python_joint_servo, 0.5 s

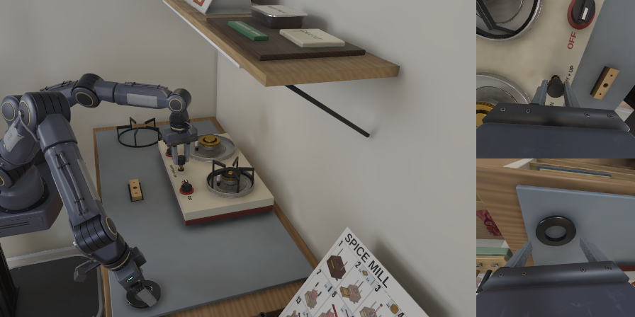R joints 36 34 -37 82 45 52 -101, 380 -620 52, 40 7 -91, -17 99 0, 98. L joints -42 81 -37 23 19 90 129, 582 -147 124, 0 0 -100, -99 -17 0, 31. Torso joints 474. Base. Camera 335 -1343 827, 31 81 -50, 94 -34 4
right.servo_j([0.628, 0.588, -0.643, 1.434, 0.787, 0.913, -1.760])
right.gripper.move(0.098)
left.servo_j([-0.730, 1.420, -0.639, 0.400, 0.333, 1.569, 2.257])
left.gripper.move(0.031)
torso.move(0.474)
base.move(0.000, 0.000, 0.000)

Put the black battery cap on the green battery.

left.servo_j([-0.735, 1.428, -0.635, 0.446, 0.333, 1.519, 2.250])
left.gripper.move(0.025)
